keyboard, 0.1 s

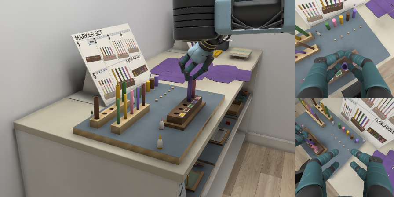R 188 209 1201, -51 84 -18, -32 0 95, 27, tips 19 -22 131, 19 22 131, -19 22 131, -19 -22 131. L 152 296 988, -30 84 45, 83 0 55, 0, tips 19 5 130, 19 -8 130, -19 -14 131, -19 14 131. Base. Camera 456, 1 37 93, 100 -3 0

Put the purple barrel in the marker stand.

L> f5 s1
